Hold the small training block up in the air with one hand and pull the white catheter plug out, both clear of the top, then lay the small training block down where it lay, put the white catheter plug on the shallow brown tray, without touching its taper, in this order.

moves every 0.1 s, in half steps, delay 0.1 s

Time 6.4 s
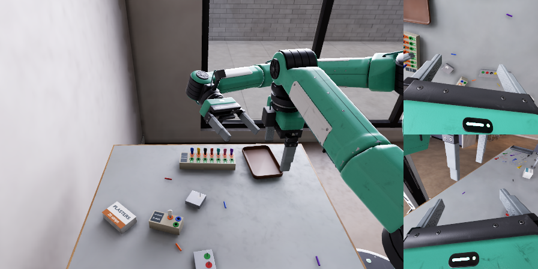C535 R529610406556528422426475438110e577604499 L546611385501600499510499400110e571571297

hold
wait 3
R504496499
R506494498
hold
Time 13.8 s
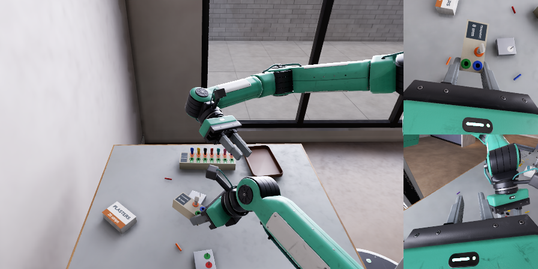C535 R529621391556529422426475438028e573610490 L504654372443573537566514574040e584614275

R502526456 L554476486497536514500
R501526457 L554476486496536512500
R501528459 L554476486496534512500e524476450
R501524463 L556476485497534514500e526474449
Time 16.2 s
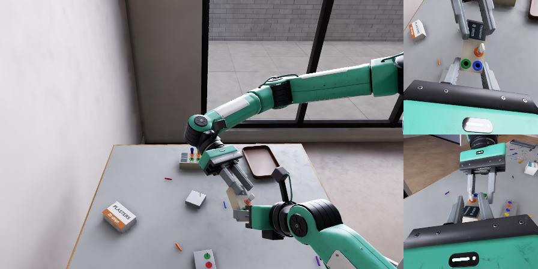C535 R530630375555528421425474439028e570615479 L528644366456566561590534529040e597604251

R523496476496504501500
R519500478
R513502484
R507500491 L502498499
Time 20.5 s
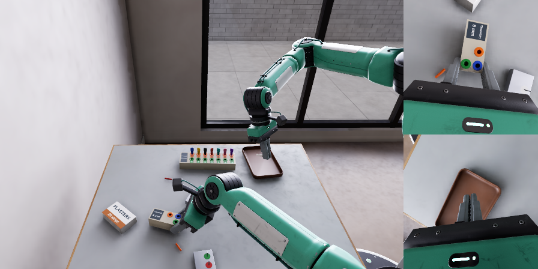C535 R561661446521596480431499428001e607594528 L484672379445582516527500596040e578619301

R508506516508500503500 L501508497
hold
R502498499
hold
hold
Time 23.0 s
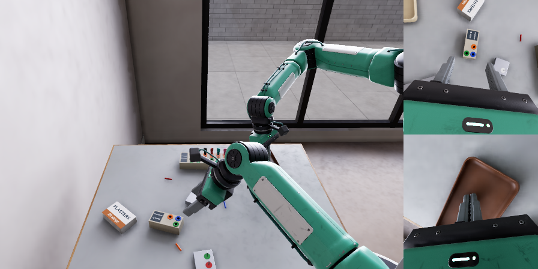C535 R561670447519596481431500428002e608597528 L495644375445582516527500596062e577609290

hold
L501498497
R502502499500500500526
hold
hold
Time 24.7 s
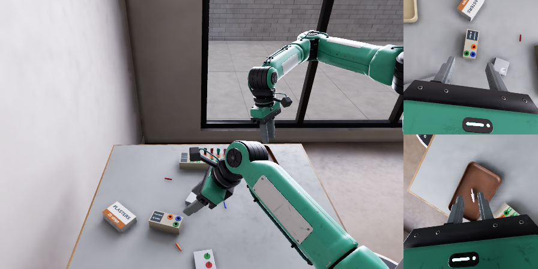C535 R559640449519596481431499428027e609587530 L494644375445582516527500596062e577609290

R502480499
hold
hold
hold
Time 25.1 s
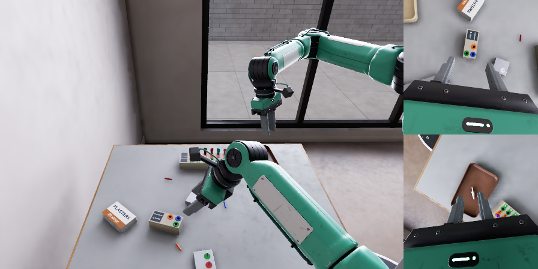C535 R559637449519596481431500428027e609587530 L494644375445582516527500596062e577609290

R501498497
hold
hold
hold
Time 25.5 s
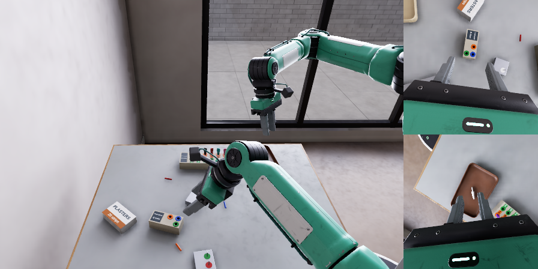C535 R559637449519596481431500428027e609587530 L494644375445582516527500596062e577609290

hold
hold
hold
hold
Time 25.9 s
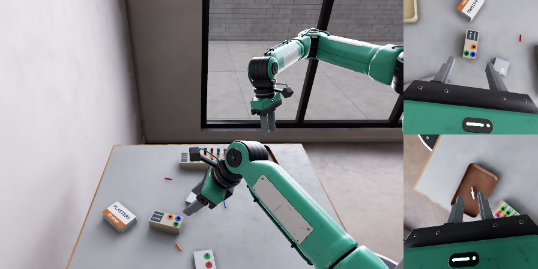C535 R559637449519596481431500428027e609587530 L494644375445582516527500596062e577609290

done
